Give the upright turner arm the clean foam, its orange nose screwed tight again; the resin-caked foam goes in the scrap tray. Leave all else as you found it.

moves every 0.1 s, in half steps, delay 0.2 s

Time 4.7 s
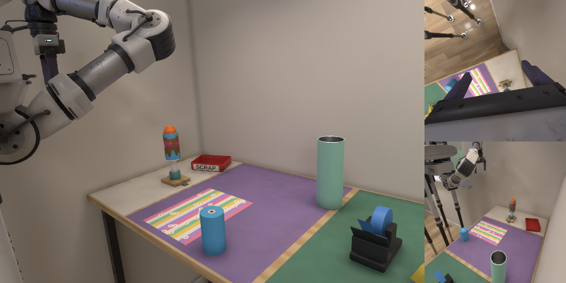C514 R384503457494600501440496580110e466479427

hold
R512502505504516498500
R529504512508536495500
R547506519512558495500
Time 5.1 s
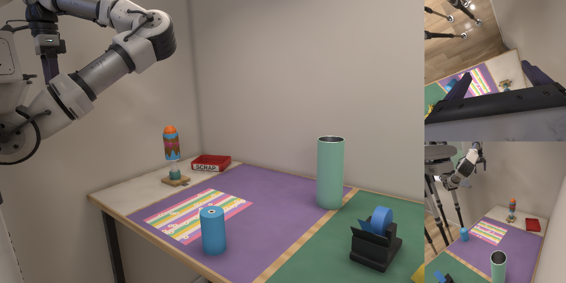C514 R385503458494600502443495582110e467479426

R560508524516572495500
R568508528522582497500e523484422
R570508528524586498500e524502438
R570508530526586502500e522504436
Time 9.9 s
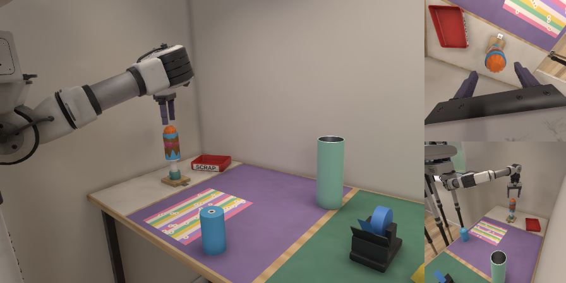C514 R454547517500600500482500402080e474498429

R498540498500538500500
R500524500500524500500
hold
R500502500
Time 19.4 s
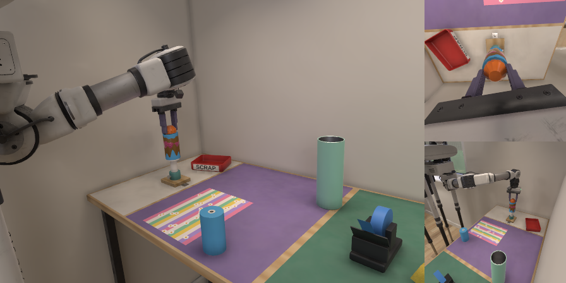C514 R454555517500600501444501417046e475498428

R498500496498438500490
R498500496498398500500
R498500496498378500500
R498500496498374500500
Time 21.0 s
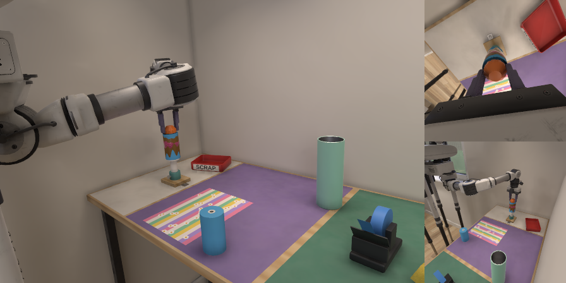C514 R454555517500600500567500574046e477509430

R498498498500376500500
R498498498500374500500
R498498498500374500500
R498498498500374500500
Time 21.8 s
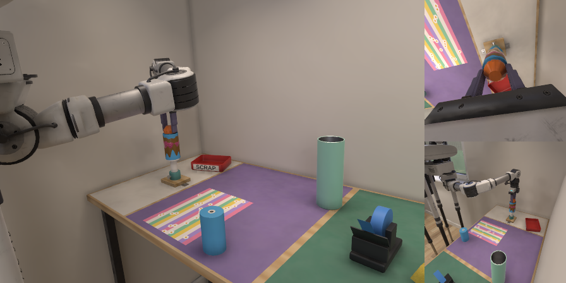C514 R454555517500600500416500553046e477512430

R498498496498438500500
R498498496498478500500
hold
hold
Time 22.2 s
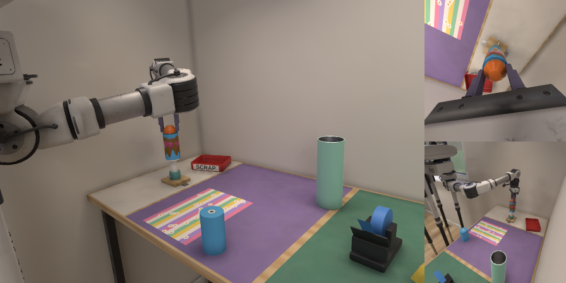C514 R454555517500600500400500507046e477513430

R500500500500500500500
hold
hold
hold
R500500498500500500512
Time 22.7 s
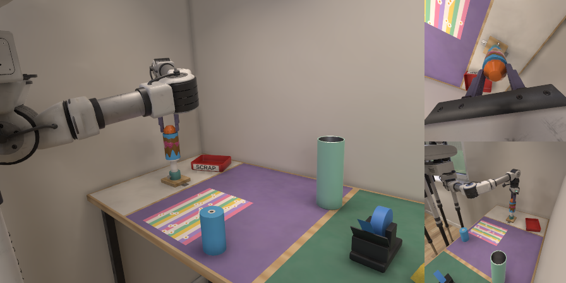C514 R454555517500600500400500507046e477513430

hold
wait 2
R500500500500510500500
R498500500500552500500
R498498498500596500500
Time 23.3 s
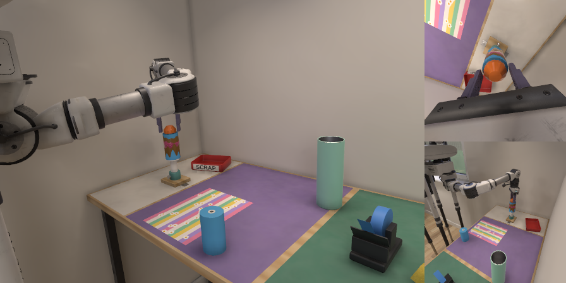C514 R454555516500600500400500508058e477513430

R500498498500620500500
R500500500500624500500
R500500500500624502500
R500500500500624500500
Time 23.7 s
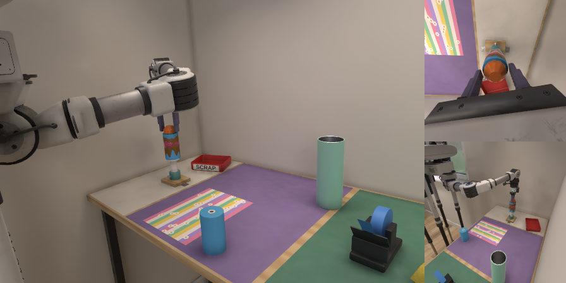C514 R453555516500600500426500567058e477511430

R502500500500624500500
R500500500500624500500
R500500500500624500500e500500500
R500500500500624500500
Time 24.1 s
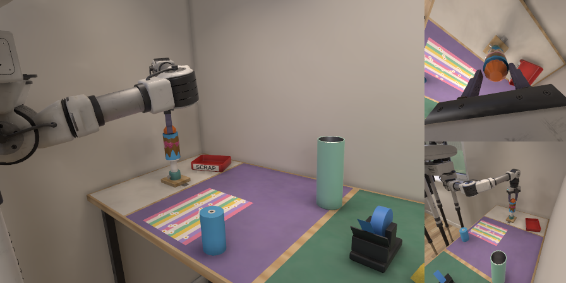C514 R454555516500600500504500600058e477509430

R498500500500624500500
R500500500500624500500
R500500500500624500500
R500500500500624500500
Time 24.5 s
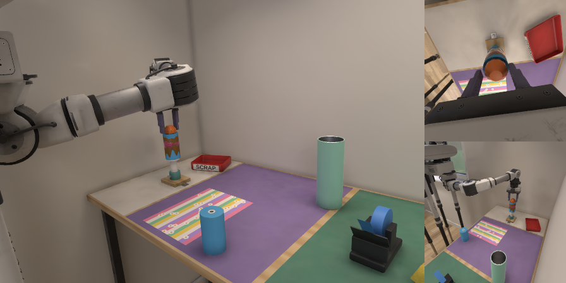C514 R453555516500600500579500561058e477508430

R500500500500624500500
R500500500500624500500
R500500500500624498500
R500500500500624500500
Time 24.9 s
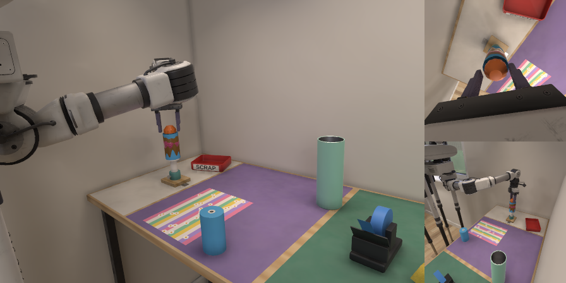C514 R453555516500600500598500479058e476505429

R500500500500624500500
R500500500500624500500
R498500500500622500500
R500500500500624500500e496486500
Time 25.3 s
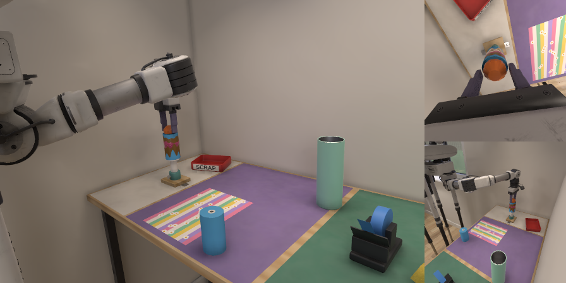C514 R454555516500600500547500411058e476501428

R500500500500624500500
R500500500500612500500
R500500500500570500500
R500500500500528500500
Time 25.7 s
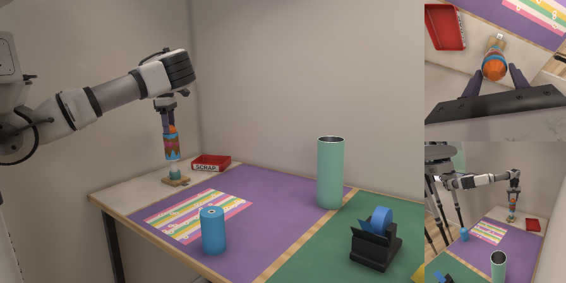C514 R453555516500600500463500407058e475498428

hold
R500500500
R500500500500500500460
R500500500500500500460
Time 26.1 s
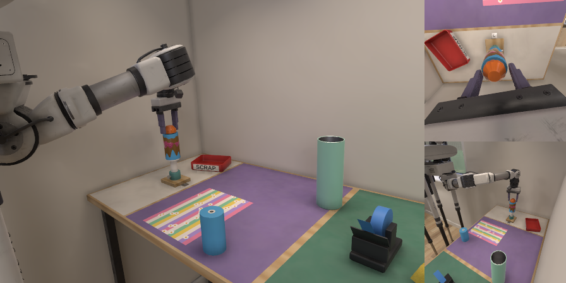C514 R453555516500600500444500417058e475497428

R500500500500500500460
hold
R500500500500500500460
R498500496498498500460
R498500496498488500490
R498498496498446500490
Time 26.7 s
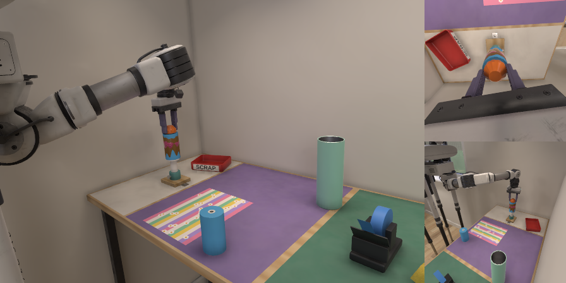C514 R454555517500600501444501417046e475497428

R498498496498404500490
R498498496498380500500
R498498496498374500500
R498498496498374500500
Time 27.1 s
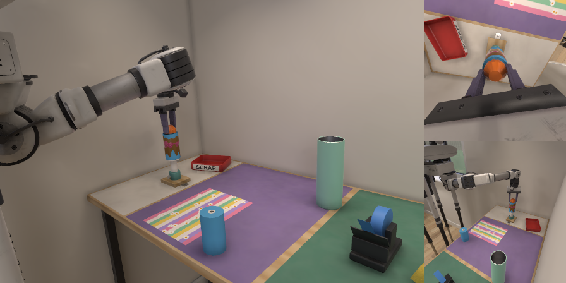C514 R454555517500600501485501401046e475500428

R498498496498374500500
R498498496498374500500
R498498496498374500500
R498498496498374500500
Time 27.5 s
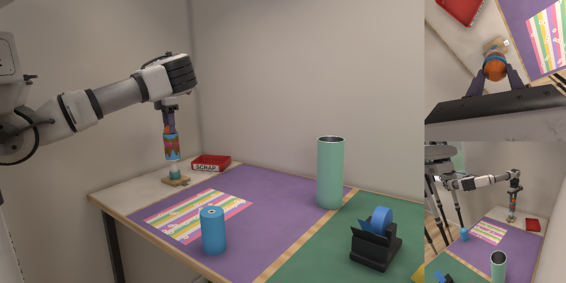C514 R454555517500600501566501425046e476503429

R498498498498374500500
R498498498500374498500
R498498498500374500500
R498498498500374500500
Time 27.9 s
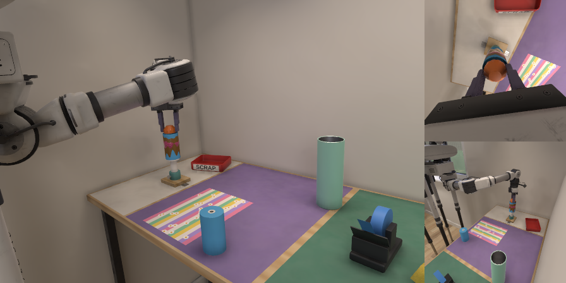C514 R454555517500600500600500502046e476506429

R498498498500374498500e502518502
R498498498500374500500
R498498498500374500500
R498498498500374500500
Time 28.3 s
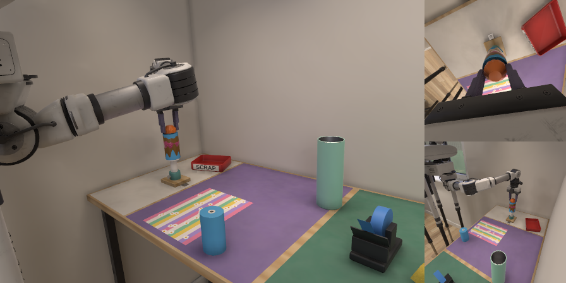C514 R454555517500600500562500578046e477509430

R498498498500374500500
R498498498500374500500
R498498498500374500500
R498498498500374500500
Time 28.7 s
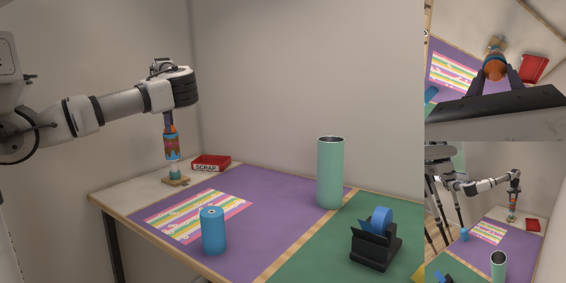C514 R454555517500600500480500598046e477511430

R498498498500374500500
R498498498500374502500
R498498498500386500500
R498498498500428500500
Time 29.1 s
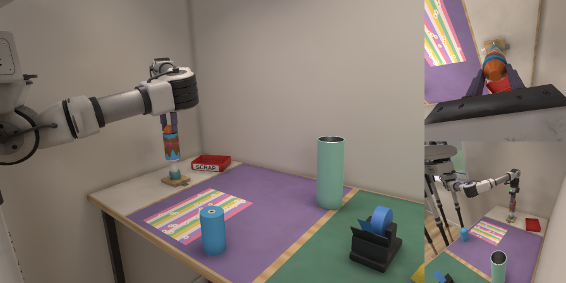C514 R454555517500600500412500548046e477512430

hold
R498498498498494500500
hold
hold
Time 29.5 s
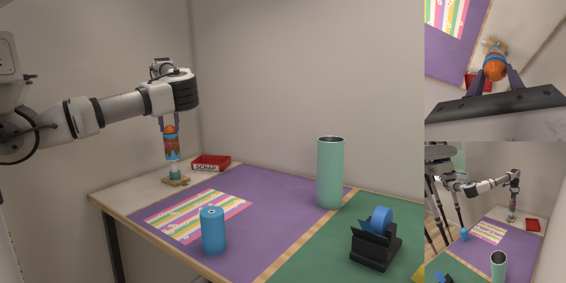C514 R454555517500600500400500508046e477512430

R500500500500500500500
hold
hold
hold
R500500500500500500512
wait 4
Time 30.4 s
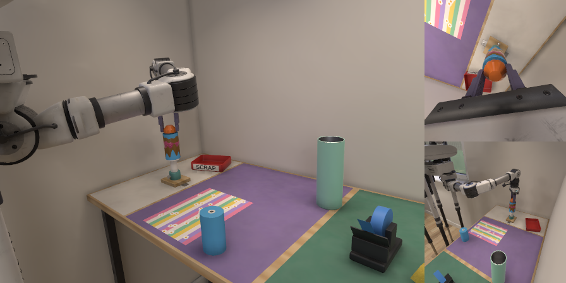C514 R454555517500600500400500507048e477512430

hold
R500500500500506500500
R498498498500544500500
R498498498500588500500
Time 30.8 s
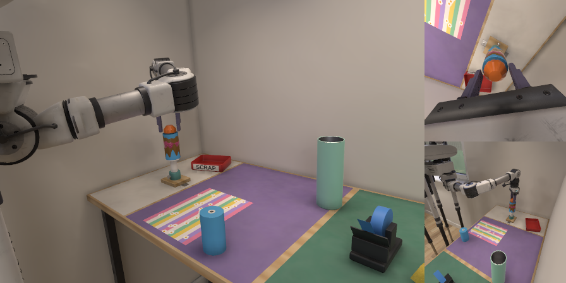C514 R454555517500600500400500508058e477512431

R500498498500616500500
R500500498500622500500
R500500500500624500500
R500500500500624500500
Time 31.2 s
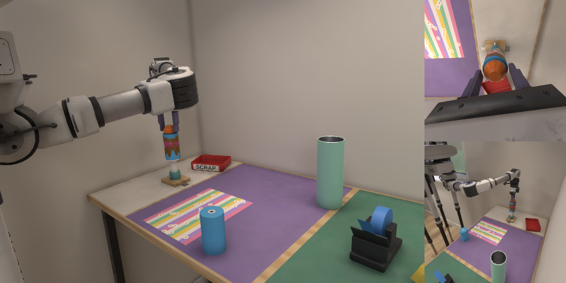C514 R453555516500600500430500572058e477511430

R500500500500624500500
R500500500500624500500
R500500500500624500500
R500500500502624500500e502496496
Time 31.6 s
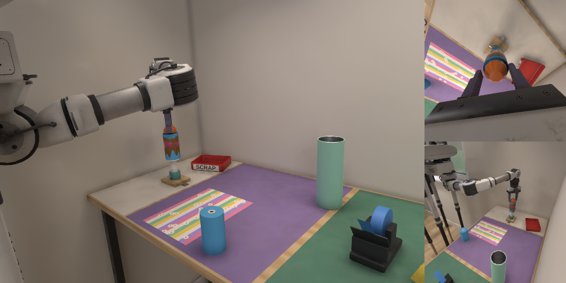C514 R453555516500600499510501600058e477508430

R500500500502624500500
R500500500500624500500
R500500500500624500500
R498500500500624500500
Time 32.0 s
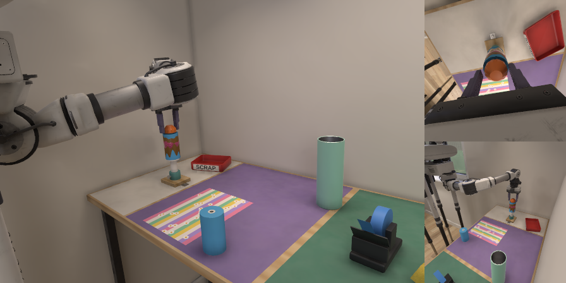C514 R454555516500600500583500556058e477507429

R500500500500624500500
R500500500500624500500
R500500500500624500500
R500500500500624500500
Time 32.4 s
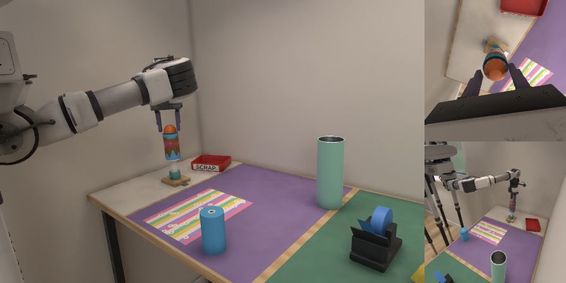C514 R453555516500600500596500473058e476503429

R500500500500624500500
R500500500500624500500
R500500500500624500500e496486500
R500500500500624500500
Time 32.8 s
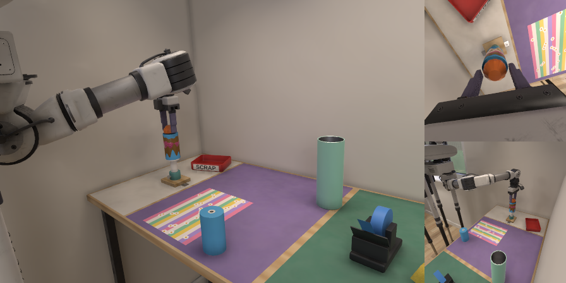C514 R453555516500600500541500409058e475499428

R500500500500624500500
R500498500500618500500
R500500500500580500500
R500500500500534500500
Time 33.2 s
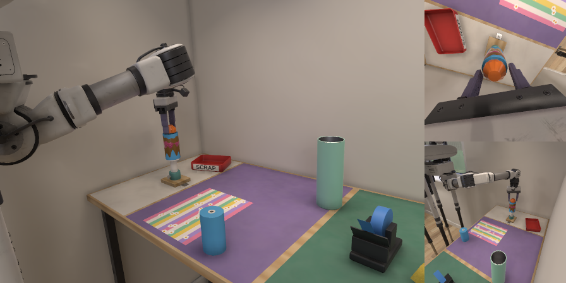C514 R453555516500600500458500409058e474496428

hold
hold
R500500500498500500460
R500500500500500500460
R500500500500500500460
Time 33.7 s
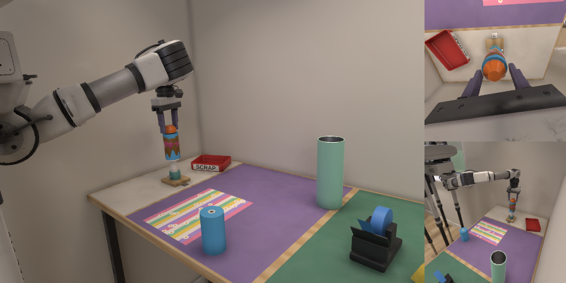C514 R453555516500600500444500417058e474495428

hold
hold
R498500498498500500460
R498500496500494500490
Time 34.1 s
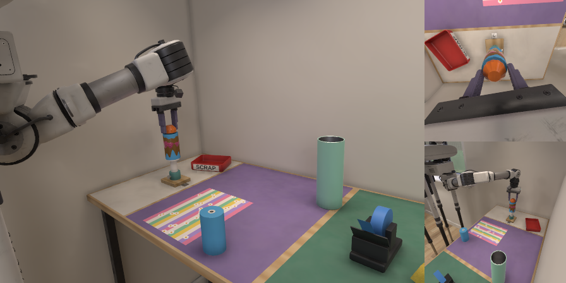C514 R454555517500600500444500417046e474495428

R498500496500456500490
R498500496498410502490
R498500496498382500500
R498500496498376500500
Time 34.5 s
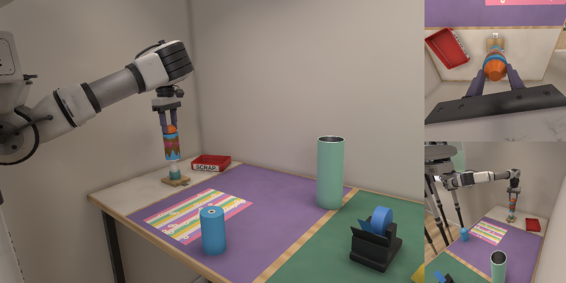C514 R454555517500600501461501408046e474496428

R498500496498374500500
R498500496498374500500
R498500496498374500500
R498500496498374500500
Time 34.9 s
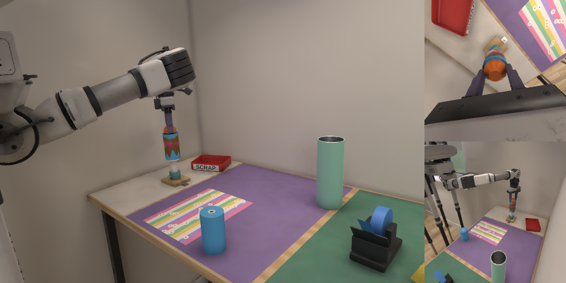C514 R454555517500600501544501410046e475500428

R498500496498374500500
R498500496498374500500
R498498498498374500500
R498498498500374500500
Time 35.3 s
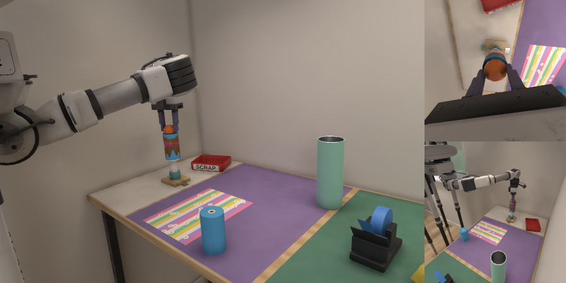C514 R454555517500600501597500476046e476504429

R498498498500374500500
R498498498500374500500
R498498498500374500500
R498498498500374500500
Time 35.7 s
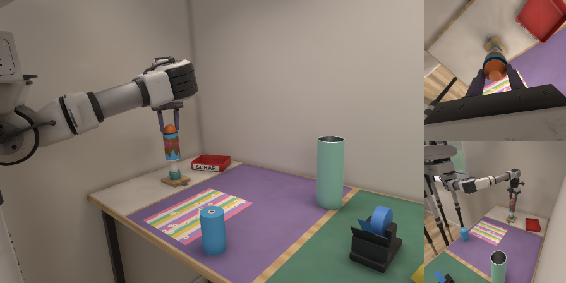C514 R454555517500600500581500559046e476506429

R498498498500374500500
R498498498500374500500
R498498498500374500500e502520502
R498498498500374500500
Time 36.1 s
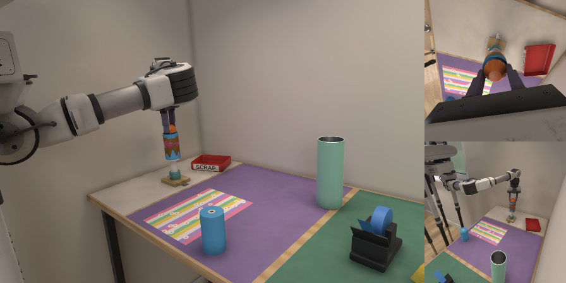C514 R454555517500600500506500600046e477509430

R498498498500374500500
R498498498500374500500
R498498498500374502500
R498498498500380502500
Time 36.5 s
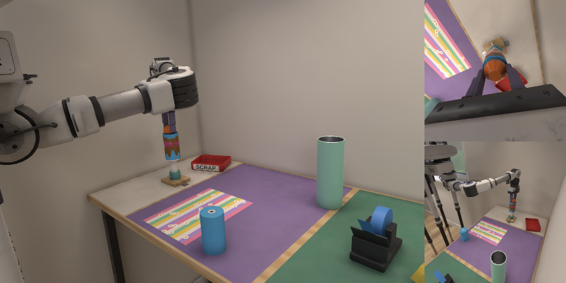C514 R454555517501600500427500569046e477511430

R498498498500418500500
hold
hold
hold
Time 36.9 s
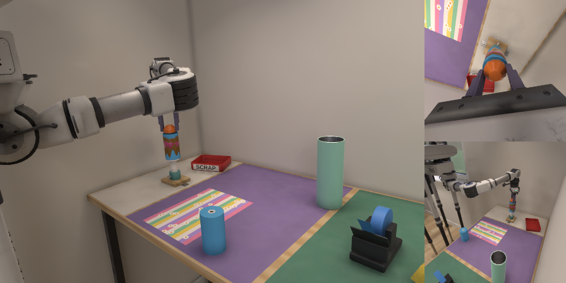C514 R454555517501600500400501508046e477512430

R500500500
hold
hold
hold
R500500500500500500512
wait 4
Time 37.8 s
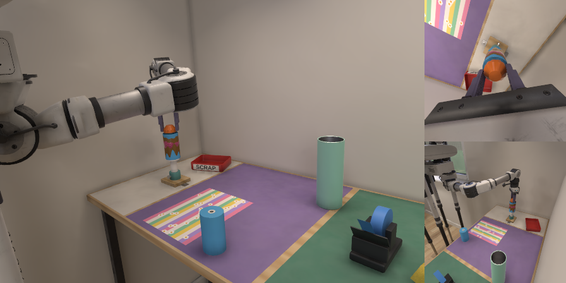C514 R454555517500600500400500507052e477512430

hold
R500500498500514500500
R498498498500556500500
R498498498500598500500
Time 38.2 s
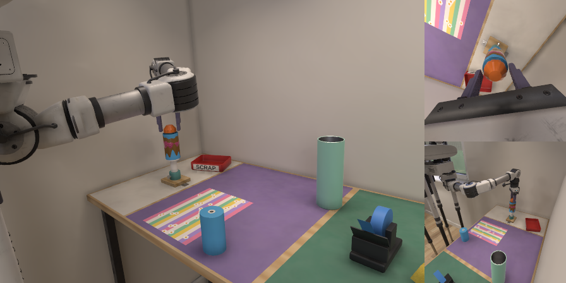C514 R454555517500600500401500510058e477512430

R498500500500620502500
R500500500500624502500
R502500500500624500500
R500500498500624500500
